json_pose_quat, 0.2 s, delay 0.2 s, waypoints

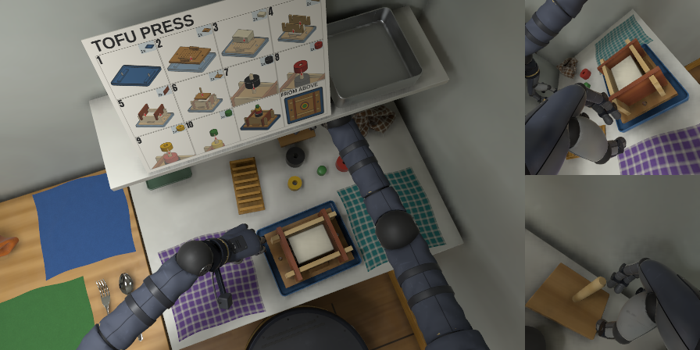R 791 -228 65, 0 0 -100, 100 0 0, 49, tips 15 16 124, 24 80 125, 7 79 125, -10 40 65, -21 39 59. L 457 75 162, 0 0 -100, -12 99 0, 26, tips 15 -27 124, 24 -67 126, 7 -67 125, -10 -40 66, -22 -39 59. Base. Camera 341 84 1180, 28 -11 -96, -33 -94 1
{"right": {"position": [0.791, -0.228, 0.065], "rotation": [0.001, -0.707, -0.707, 0.000], "gripper": 0.049, "thumb": [0.015, 0.016, 0.124], "index": [0.024, 0.080, 0.125], "middle": [0.007, 0.079, 0.125], "ring": [-0.010, 0.040, 0.065], "little": [-0.021, 0.039, 0.059]}, "left": {"position": [0.457, 0.075, 0.162], "rotation": [0.001, -0.061, 0.998, 0.001], "gripper": 0.026, "thumb": [0.015, -0.027, 0.124], "index": [0.024, -0.067, 0.126], "middle": [0.007, -0.067, 0.125], "ring": [-0.010, -0.040, 0.066], "little": [-0.022, -0.039, 0.059]}, "base": [0.000, 0.000, 0.000]}

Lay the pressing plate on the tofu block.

{"right": {"position": [0.792, -0.204, 0.065], "rotation": [0.000, -0.707, -0.707, 0.000], "gripper": 0.036, "thumb": [0.015, 0.022, 0.124], "index": [0.024, 0.073, 0.125], "middle": [0.007, 0.072, 0.125], "ring": [-0.010, 0.040, 0.066], "little": [-0.021, 0.039, 0.060]}, "left": {"gripper": 0.025, "thumb": [0.015, -0.026, 0.124], "ring": [-0.010, -0.041, 0.065], "little": [-0.021, -0.039, 0.059]}, "base": [-0.001, 0.000, 0.000]}
